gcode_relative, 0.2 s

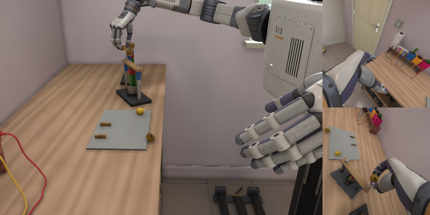R 494 -570 220, 3 -2 -100, 83 55 1, 22, tips 15 28 124, 24 65 125, 6 65 125, -10 42 56, -22 42 51. L 431 368 325, 53 -58 -62, -73 -68 1, 96, tips 15 12 123, 21 -106 124, 4 -106 125, -13 -107 122, -28 -104 102. Base. Camera 650 683 513, -22 -88 -42, -97 25 0

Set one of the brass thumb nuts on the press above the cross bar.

T1 G91 G1 X-6.1 Y-10.5 Z-3.9 A0.6 B0.6 C3.4 S7.7
T1 M100 (thumb) -1.7 0.3 0.0
